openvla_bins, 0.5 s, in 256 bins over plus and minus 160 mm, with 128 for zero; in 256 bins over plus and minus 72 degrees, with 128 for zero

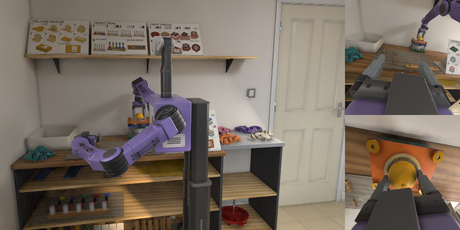R -279 8 2165, 1 98 18, 87 -10 49, 76. L -456 116 1436, -9 -18 98, 100 -2 9, 94. Base. Camera 1417, 0 -98 -17

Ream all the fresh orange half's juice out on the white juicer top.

128 128 128 128 150 132 185 128 128 128 128 128 128 255 128 128 128
